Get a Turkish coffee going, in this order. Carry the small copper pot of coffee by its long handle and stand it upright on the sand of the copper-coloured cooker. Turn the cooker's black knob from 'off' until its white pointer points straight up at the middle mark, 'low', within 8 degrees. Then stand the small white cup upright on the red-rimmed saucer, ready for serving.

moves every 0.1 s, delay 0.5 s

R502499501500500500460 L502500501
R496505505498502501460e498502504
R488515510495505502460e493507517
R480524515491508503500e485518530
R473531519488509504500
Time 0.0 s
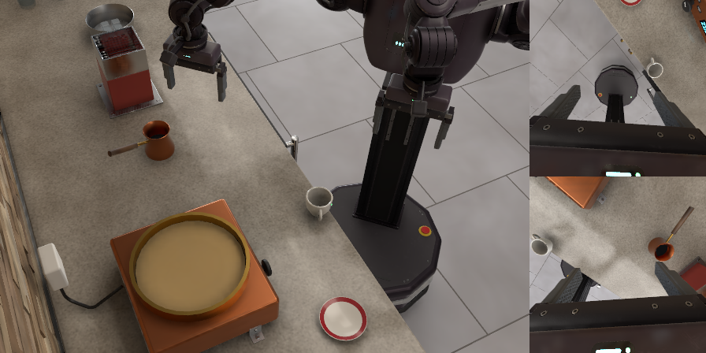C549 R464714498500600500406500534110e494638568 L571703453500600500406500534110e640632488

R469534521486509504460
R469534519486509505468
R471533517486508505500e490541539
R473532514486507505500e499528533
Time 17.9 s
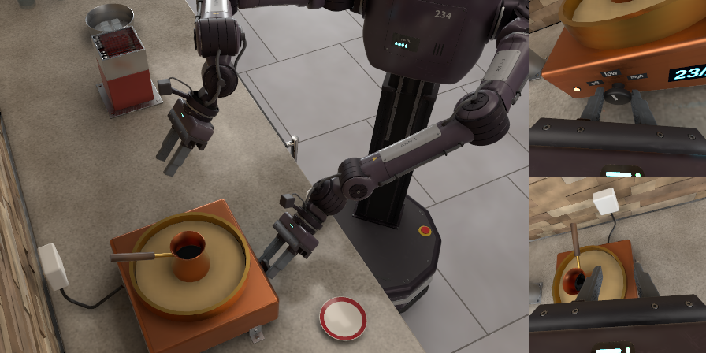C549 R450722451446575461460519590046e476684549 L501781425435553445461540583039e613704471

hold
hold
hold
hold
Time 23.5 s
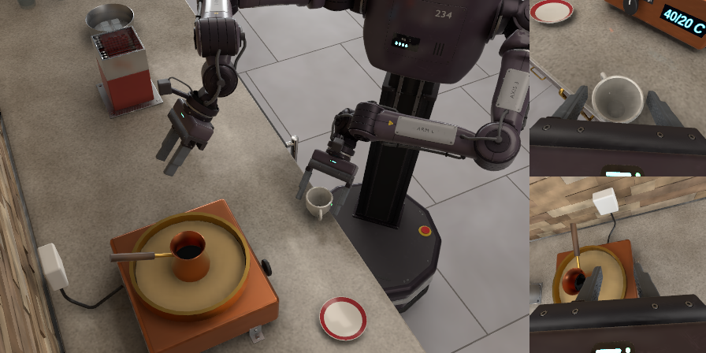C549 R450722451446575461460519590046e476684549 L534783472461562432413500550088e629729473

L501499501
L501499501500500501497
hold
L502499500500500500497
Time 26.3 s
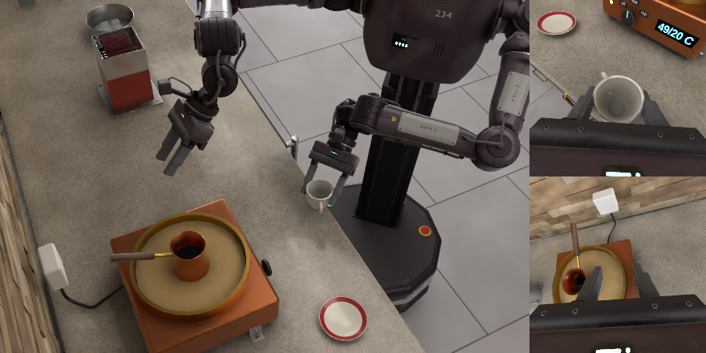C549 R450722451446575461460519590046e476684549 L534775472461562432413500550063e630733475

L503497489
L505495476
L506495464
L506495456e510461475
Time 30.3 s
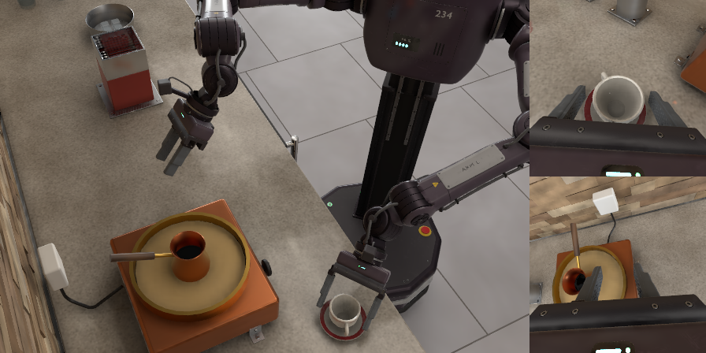C549 R450722451446575461460519590046e476684550 L542782397460562432413500550095e641708461

L519476522
L526477524
L533479524
L539481523e537489502
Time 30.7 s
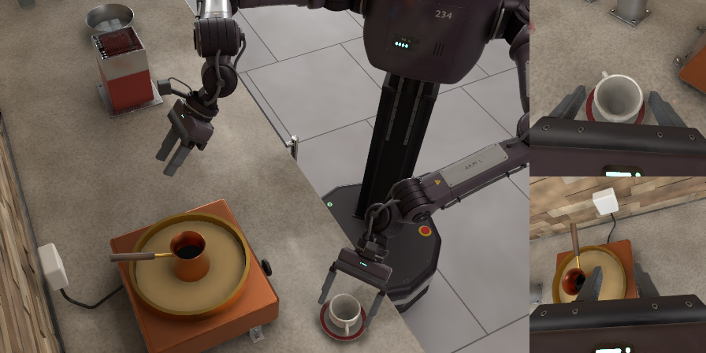C549 R450722451446575461460519590046e476684549 L544780399461562432413500550095e643707460

L540483522e536487504
L537486520
L527490515
L517493509
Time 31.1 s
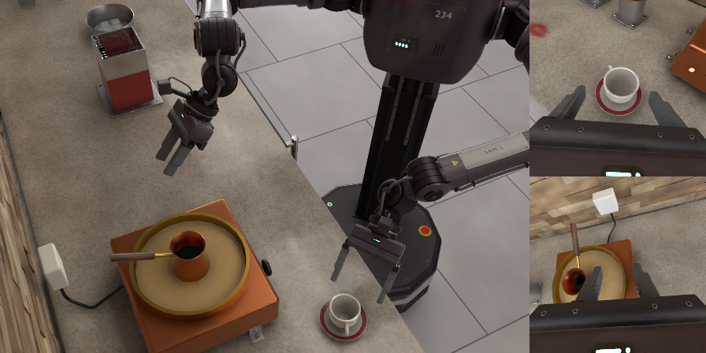C549 R450722451446575461460519590046e476684549 L551770408460561432413500550095e654702459

L508497504
L503499501
hold
hold
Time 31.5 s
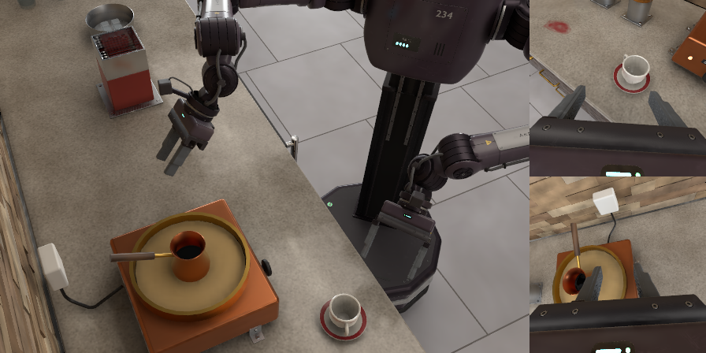C549 R450722451446575461460519590046e476684549 L568763418460561432413500550095e671697460

hold
hold
hold
hold
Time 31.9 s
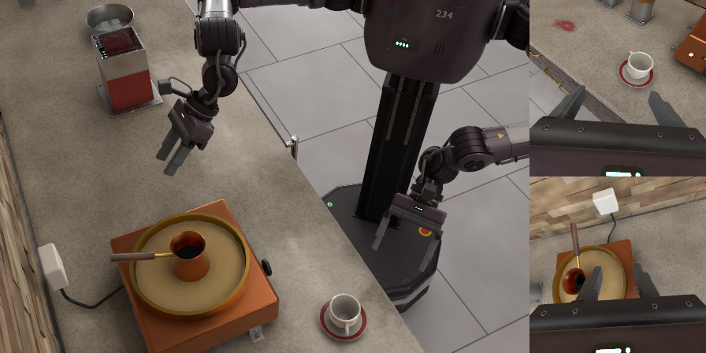C549 R450722451446575461460519590046e476684549 L572761420460561432413500550095e676697461

hold
hold
hold
hold
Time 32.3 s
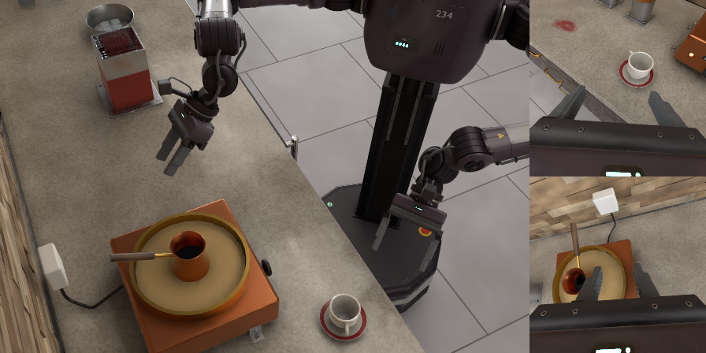C549 R450722451446575461460519590046e476684549 L572761420460562432413500550095e676697461

hold
hold
hold
hold
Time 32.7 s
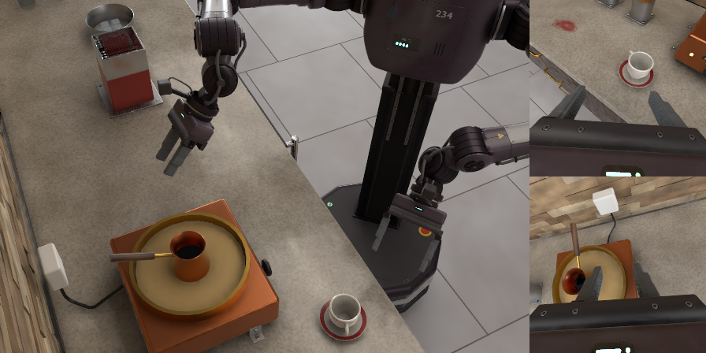C549 R450722451446575461460519590046e476684549 L572761420461562432413500550095e676697461

hold
hold
hold
hold
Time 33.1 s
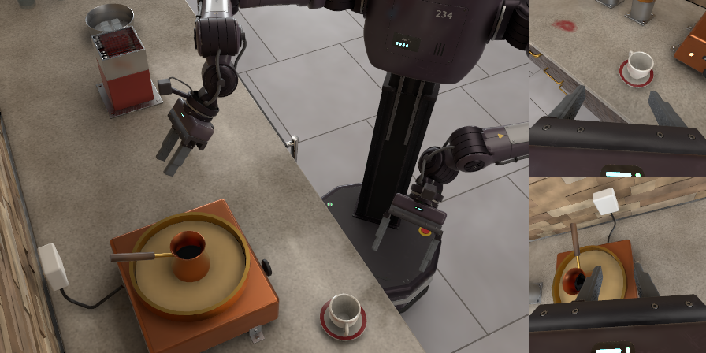C549 R450722451446575461460519590046e476684549 L572761420461562432413500550095e676697461

hold
hold
hold
hold
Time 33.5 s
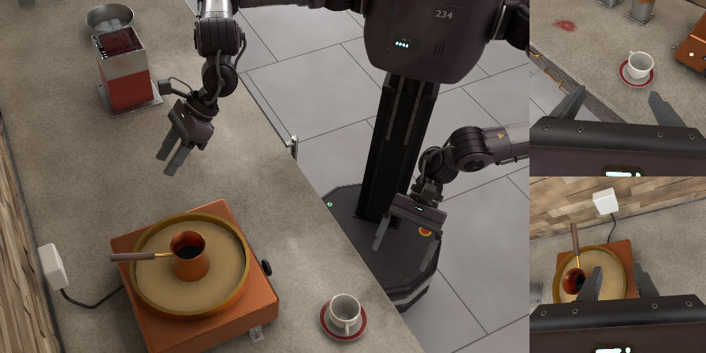C549 R450722451446575461460519590046e476684549 L572761420461562432413500550095e676697461

done
